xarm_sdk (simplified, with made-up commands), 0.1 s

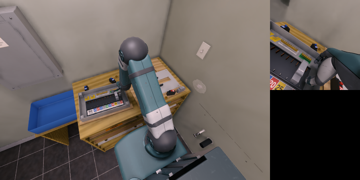R 560 43 107, 2 14 -99, 99 -15 0, 35, tips 15 13 125, 15 82 125, 7 44 74. Base. Head -24 54. Camera 6 143 870, 54 -24 -81, -41 -91 0
arm.set_servo_cartesian([560.2, 43.3, 107.2, -179.9, -8.2, 81.5])
arm.set_gripper_position(308)
arm.move_thumb(14.8, 12.8, 124.5)
arm.move_index(15.4, 81.6, 125.4)
arm.move_middle(6.6, 43.6, 74.2)
base.move(0.0, 0.0, 0.0)
head.move(-24.4, 53.9)

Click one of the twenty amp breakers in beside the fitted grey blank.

arm.set_servo_cartesian([566.4, -17.1, 104.7, -180.4, -2.8, 82.6])
arm.set_gripper_position(327)
arm.move_thumb(14.8, 11.1, 124.4)
arm.move_index(15.5, 82.4, 125.4)
arm.move_middle(6.6, 43.8, 74.7)
base.move(-0.1, 0.0, 0.0)
head.move(-24.3, 53.9)
